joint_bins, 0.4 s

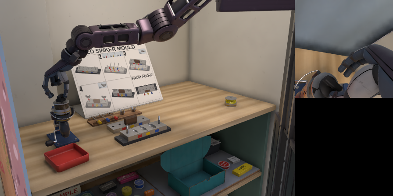R joints 46 21 -56 71 27 -57 35, 610 -77 169, 0 0 -100, 99 17 0, 34, tips 13 16 105, 20 62 105, 5 62 105, -8 34 56, -18 33 50. Torso joints 855. Base. Camera 127 683 422, 22 -93 -31, -97 -23 -3

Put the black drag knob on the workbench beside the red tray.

124 130 128 140 123 121 134 56 128 133 128 128 123 128 128 123 128 128 128 128 128 128 128 128 128 128 128
